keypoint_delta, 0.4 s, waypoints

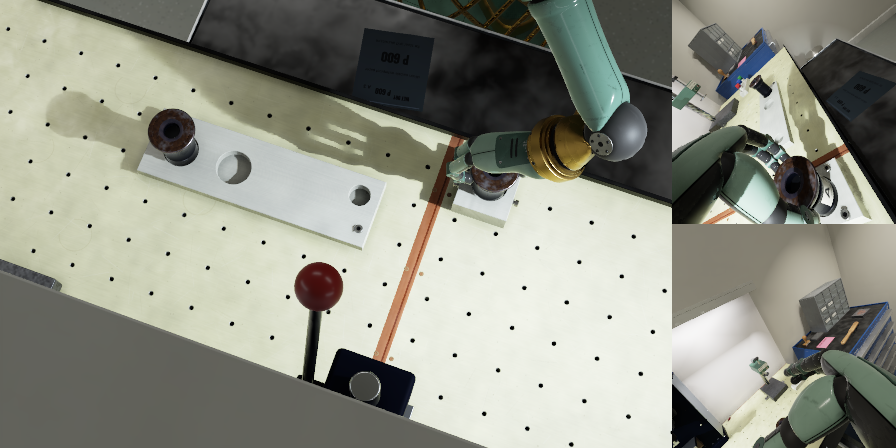R -70 742 709, 17 36 -92, -98 9 -15, 81, tips 13 -10 103, 18 89 104, 3 90 105. L 136 1097 379, 2 100 3, 100 -1 -6, 48, tips 14 -5 104, 19 -67 105, 4 -64 105. Camera 1182, -3 96 28, 100 3 0

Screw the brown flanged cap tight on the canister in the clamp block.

R501499502 L504498506505502522484500465t499503500i499492500m500487500
